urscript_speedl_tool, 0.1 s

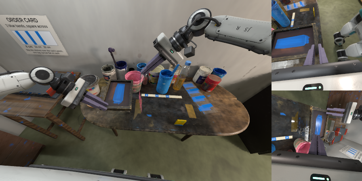R 41 266 373, -64 77 5, -77 -64 5, 2. L -161 398 258, 67 74 -2, -2 0 -100, 14. Base. Head 6 47. Camera 591, 0 73 68, 100 0 0

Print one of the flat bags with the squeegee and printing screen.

speedl(in_tool([-0.006, -0.222, -0.058, 0.00, 0.00, 0.00]), a=5) # right
rq_move(255) # right
speedl(in_tool([0.000, 0.000, 0.000, 0.00, 0.00, 0.00]), a=5) # left
rq_move(255) # left
set_base([0.000, 0.000, 0.00])
set_head([0.00, 0.00])
